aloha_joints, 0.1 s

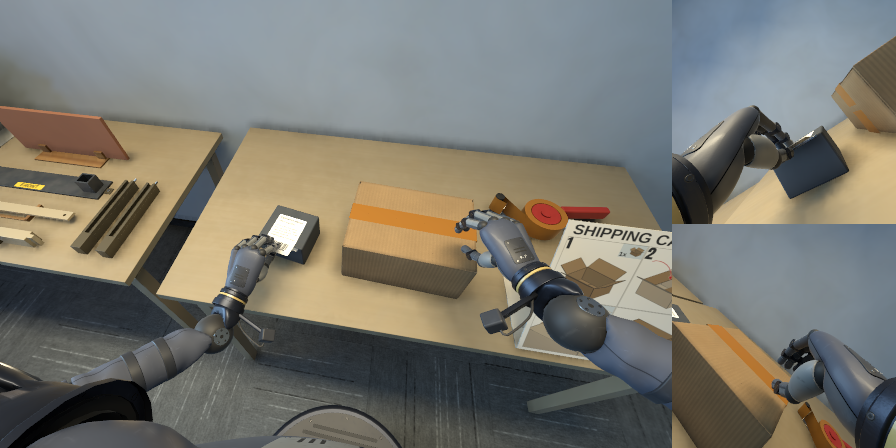R joints 26 64 -59 126 -23 -30 83, 500 -160 208, 55 29 -78, 70 35 63, 24, tips 15 27 124, 21 66 125, 4 67 125, -12 67 121, -27 69 109. L joints -11 42 -36 99 70 42 -38, 478 238 84, 86 -13 -50, -49 8 -87, 0, tips 15 -39 125, 21 -53 126, 4 -53 126, -12 -51 122, -28 -53 109. Torso joints 750. Base. Head 12 53. Camera 123 15 693, 59 12 -80, 20 -98 0
[-0.199, 0.737, -0.622, 1.723, 1.225, 0.730, -0.664, 0.00, 0.015, -0.039, 0.125, 0.021, -0.053, 0.126, 0.004, -0.053, 0.126, -0.012, -0.051, 0.122, -0.028, -0.053, 0.109, 0.452, 1.122, -1.031, 2.207, -0.404, -0.531, 1.450, 0.25, 0.015, 0.027, 0.124, 0.021, 0.066, 0.125, 0.004, 0.067, 0.125, -0.012, 0.067, 0.121, -0.027, 0.069, 0.109, 0.750, 0.000, 0.000, 0.000, 0.203, 0.919]

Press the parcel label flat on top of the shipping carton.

[-0.199, 0.737, -0.622, 1.722, 1.225, 0.729, -0.664, 0.00, 0.019, -0.072, 0.107, 0.019, -0.033, 0.116, 0.004, -0.045, 0.121, -0.011, -0.045, 0.119, -0.028, -0.050, 0.109, 0.452, 1.122, -1.031, 2.207, -0.403, -0.531, 1.450, 0.26, 0.014, 0.027, 0.124, 0.022, 0.067, 0.125, 0.004, 0.066, 0.125, -0.012, 0.067, 0.122, -0.027, 0.069, 0.109, 0.750, 0.000, 0.000, 0.000, 0.204, 0.919]
